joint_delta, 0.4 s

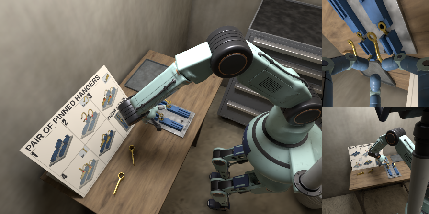R joints -16 39 89 -41 71 25, 485 -10 88, -13 -64 -75, 95 15 -29, 23, tips 0 -20 133, 17 10 133, -17 9 133. Torso joints 255. Base. Camera 343 540 861, 12 -59 -80, -98 -20 1

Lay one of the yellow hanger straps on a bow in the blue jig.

R476475461603479594501t500501499i500500500m500500500 B500500500
